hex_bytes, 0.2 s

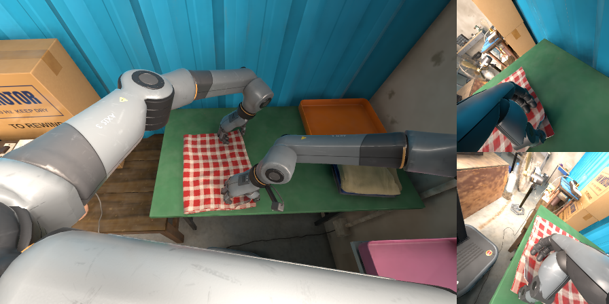R 48 616 205, 17 99 -2, -98 17 9, 65, tips 17 8 123, 28 91 123, 6 88 124, -16 86 121. L 22 616 470, 18 98 2, 98 -18 11, 46, tips 17 -15 124, 26 -78 124, 6 -78 124, -15 -78 121. Base. Head 8 58. Camera 639, 0 85 53, 100 0 0

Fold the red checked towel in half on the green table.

80080080080080080044D8008008008028127F68008167F68008008008008008008008008008128008008007F97EB802800800800800800800800800800800800
